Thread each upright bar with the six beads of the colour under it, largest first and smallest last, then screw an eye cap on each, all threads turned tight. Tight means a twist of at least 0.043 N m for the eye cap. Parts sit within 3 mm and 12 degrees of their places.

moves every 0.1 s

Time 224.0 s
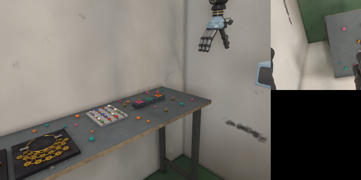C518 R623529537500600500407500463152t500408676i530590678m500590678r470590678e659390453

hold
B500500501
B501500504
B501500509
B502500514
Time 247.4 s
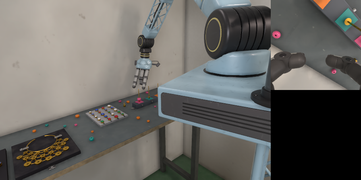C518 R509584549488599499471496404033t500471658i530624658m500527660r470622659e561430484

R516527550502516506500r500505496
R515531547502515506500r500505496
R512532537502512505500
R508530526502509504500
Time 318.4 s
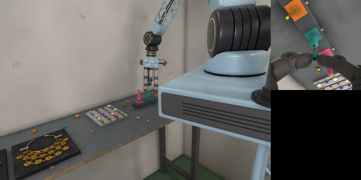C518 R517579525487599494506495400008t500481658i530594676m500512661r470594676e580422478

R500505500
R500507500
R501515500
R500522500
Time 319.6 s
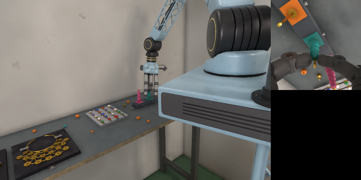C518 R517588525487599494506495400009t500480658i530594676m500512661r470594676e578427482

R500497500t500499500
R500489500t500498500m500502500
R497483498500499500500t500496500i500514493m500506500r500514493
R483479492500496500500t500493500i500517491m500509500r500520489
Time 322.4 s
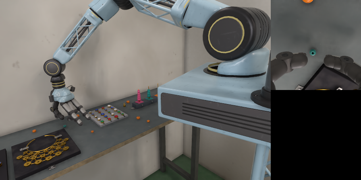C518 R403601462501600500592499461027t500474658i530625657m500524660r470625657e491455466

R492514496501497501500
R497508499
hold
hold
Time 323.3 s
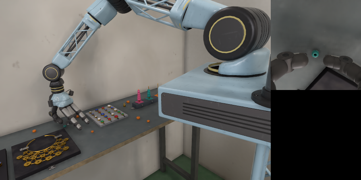C518 R402607461500600500593500463023t500476658i530625657m500522660r470625657e488460466

R500510499t500504500m500495500
R501505500m500495500
Rt500503500m500495500
Rt500503500m500495500
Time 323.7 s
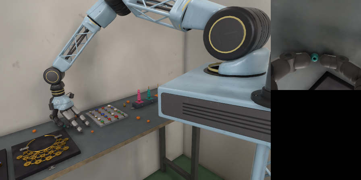C518 R402610461500600500593500463013t500479658i530625657m500516660r470625657e487462466

R500499500t500504500m500495500
Rt500504500m500495500
Rt500501500m500499500
Rt500501498i500499501m500498498
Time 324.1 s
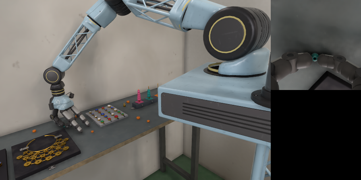C518 R402609461500600500593500463007t500482659i530625657m500513661r470625657e487461466

R501496500t500502498i500496504m500496497r500496504
R502488501500501499500i500493506r500493506
R511478506500503500500t500503499i500491507m500495498r500491507
R526473513500507500500i500492506m500494498r500492506
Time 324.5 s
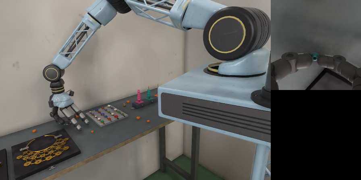C518 R403605461500600500592500462007t500482658i530619662m500512659r470618662e489458466

R541473521500510500500t500504498i500492506r500492506
R547475524499512500500i500492505r500492505
R548479525499512499500i500492505r500492505
R548481525499513499500i500492505m500494497r500492505
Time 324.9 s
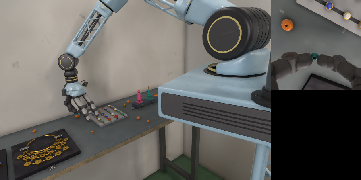C518 R420595471499600500585501448007t500482658i530608669m500512660r470608669e502444469

R549482525500514499500i500492505r500492505
R550483525500514500500i500492505r500492505
R550484525500514500500
R550485525499515499500
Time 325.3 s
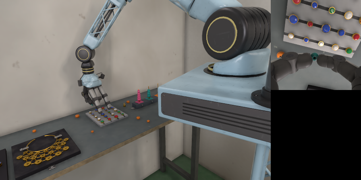C518 R439588482499600500574501433007t500482658i530600674m500512660r470600675e517433471

R549485525499515499500
R549485525500515499500
R549485525500516500500
R550486525500516500500
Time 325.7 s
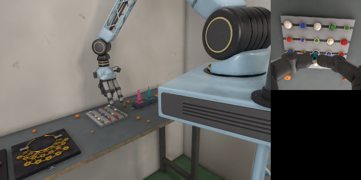C518 R458582493499600500557501418007t500482658i530599675m500512660r470599675e531424471

R551487525500515499500
R550488526500515499500
R549488526500515499500
R550489526499514500500
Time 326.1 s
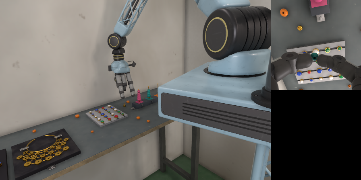C518 R478577504500600501539500408007t500482658i530599675m500512660r470599675e544418471

R551489525499514500500
R551490525500514500500
R550490525500513499500
R550491526500512499500
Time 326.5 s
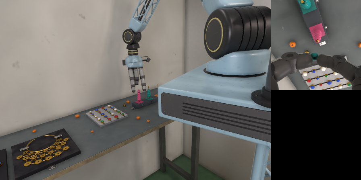C518 R498573514500600500520500402007t500482658i530599675m500512660r470599675e557414470

R547494524500511500500
R540498520500509500500
R528501514500506500500
R518504510500504499500
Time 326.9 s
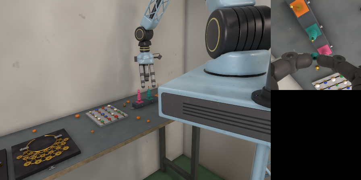C518 R514572523499600500508500400007t500482658i530599675m500512660r470599675e567414470

R510505505
R504503502
hold
hold
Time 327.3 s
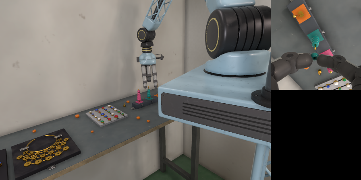C518 R516573525500600500506500400007t500482658i530599675m500512660r470599675e567415471

hold
R499508499501500502500
R499516498501500505500
R500518499
R501513500
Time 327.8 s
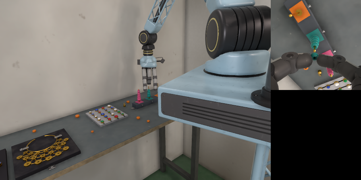C518 R516578524496600500506501400007t500482658i530599675m500512660r470599675e569417473

R500508500
R499506500
R500505501
R500506500
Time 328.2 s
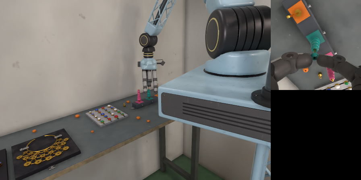C518 R516581525496600500506501400007t500482658i530599675m500512660r470599675e568419475

R500510499
R500512499
R500509500
hold
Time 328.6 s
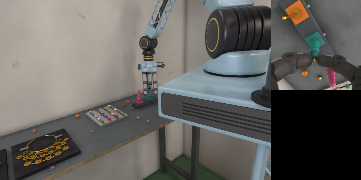C518 R516585524496600500506501400007t500482658i530599675m500512660r470599675e567421477

R500500500
hold
hold
R500501500t500502499m500497498
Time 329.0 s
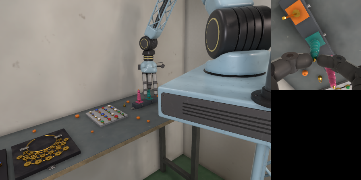C518 R516585524496600500506501400007t500482658i530599675m500512660r470599675e567421477

Rt500500499m500499500
R500500500t500499500m500501500
R500496500
R500489500t500498500m500502500
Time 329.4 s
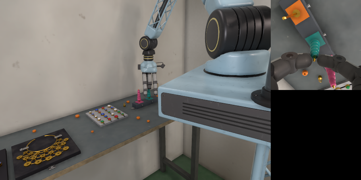C518 R516585524496600500506501400008t500481658i530599675m500512660r470599675e567421477

R502483502t500496500i500512493m500506500r500512493
R512476513t500493500i500518488m500509500r500515491
R524474525i500519487m500509500r500514491
R534483537500500499500t500496500i500513491r500511492
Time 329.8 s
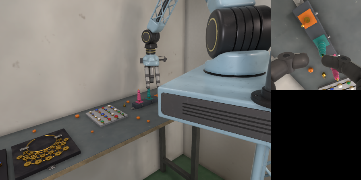C518 R522575531496600501506501400022t500475658i530616664m500521660r470613667e573418474

R538497541i500510492r500509493
R538509543r500510492
R539514542500501499500i500504497r500507494
R539518541i500504496
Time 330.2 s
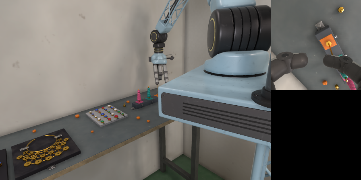C518 R537578549498600500506500400025t500474658i530623659m500523660r470623659e582425480

R537521540i500503497r500502498
R535525539500500499500r500502498
R535527538
R533531537501500498500t500501500r500503497
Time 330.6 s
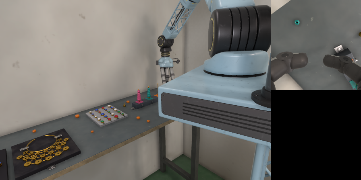C518 R549587563498600499506499400025t500474658i530624657m500523660r470622659e589439488

R531534534
R524533526
R517530518
R509523510r500504496
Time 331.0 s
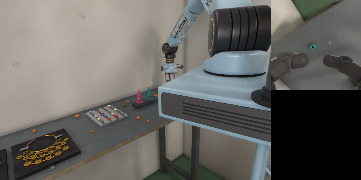C518 R559601575499600499506499400025t500475658i530624657m500523660r470622659e592453495

R504517504
R501508501
R500503500
hold
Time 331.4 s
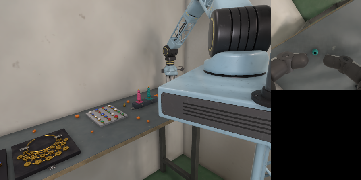C518 R559604576500600500506500400024t500475658i530624657m500523660r470622659e592457497

hold
R499507499t500503500m500496500r500503498
R499513499500500499500t500505500m500495500
R499515500m500495500
R499510501t500504500m500495500
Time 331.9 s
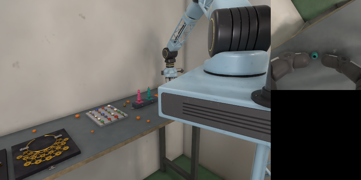C518 R559609576500600500506500400017t500478658i530624657m500519660r470624657e591459498

Rt500503500m500495500
Rt500503500m500495500
Rt500504500m500495500
Rt500504500m500495500
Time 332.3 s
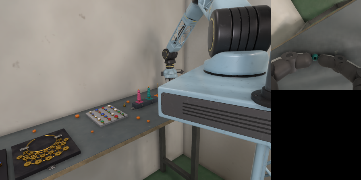C518 R559610576500600500506500400009t500481658i530624657m500514660r470625657e591460498

Rt500504500m500495500
Rt500500499m500499499
Rt500501498i500498502m500496497r500498502
R501496499t500502497i500493506m500495496r500493506
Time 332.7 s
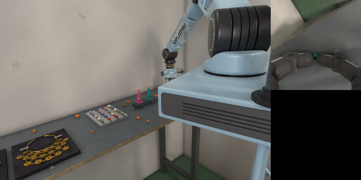C518 R559609576500600500506500400005t500483658i530624657m500511660r470624657e591460498

R502488496t500503498m500495497
R501478486t500504498i500492506m500494497r500492506
R498470470i500492506r500492506
R492466458i500492506r500492506
